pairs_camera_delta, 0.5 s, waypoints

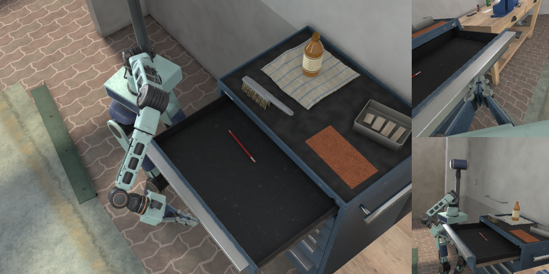R -48 300 1742, 88 34 33, -11 82 -56, 0. Camera 2607, -7 -57 -82

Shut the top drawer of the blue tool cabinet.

position x=+98 y=-62 z=+35 rotation rx=+0.4 ry=-0.1 rz=-0.5
